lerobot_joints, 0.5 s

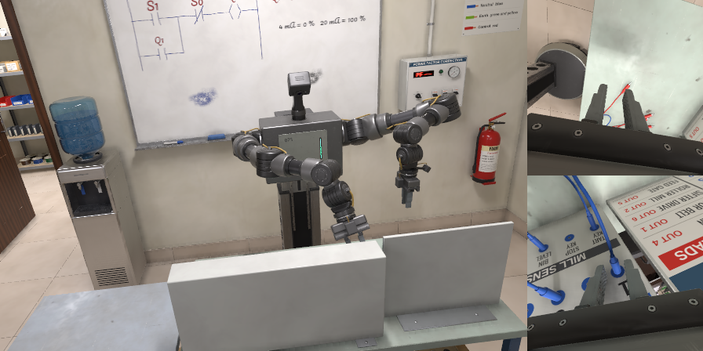R joints 97 -8 -95 45 -61 -8 148, 738 65 231, 51 23 -83, -1 97 26, 28. L joints 125 55 -123 131 -75 13 72, 400 361 211, 0 0 -100, 100 0 0, 24. Torso joints 739. Base. Camera 1724 -261 960, -92 4 -39, 8 99 -9
{"right_j1.pos": 96.8, "right_j2.pos": -8.4, "right_j3.pos": -95.4, "right_j4.pos": 45.4, "right_j5.pos": -61.0, "right_j6.pos": -7.9, "right_j7.pos": 147.6, "right_grip.pos": 25, "left_j1.pos": 125.5, "left_j2.pos": 54.9, "left_j3.pos": -123.3, "left_j4.pos": 131.3, "left_j5.pos": -74.7, "left_j6.pos": 12.7, "left_j7.pos": 72.3, "left_grip.pos": 22, "t1.pos": 739.1, "forward.pos": 0.0, "left.pos": 0.0, "turn_left.pos": 0.0}

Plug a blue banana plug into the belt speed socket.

{"right_j1.pos": 100.0, "right_j2.pos": 12.5, "right_j3.pos": -93.0, "right_j4.pos": 77.1, "right_j5.pos": -61.2, "right_j6.pos": 3.0, "right_j7.pos": 126.2, "right_grip.pos": 25, "left_j1.pos": 125.5, "left_j2.pos": 55.0, "left_j3.pos": -123.4, "left_j4.pos": 131.0, "left_j5.pos": -74.7, "left_j6.pos": 12.8, "left_j7.pos": 72.0, "left_grip.pos": 22, "t1.pos": 738.4, "forward.pos": 0.1, "left.pos": 0.0, "turn_left.pos": 0.0}
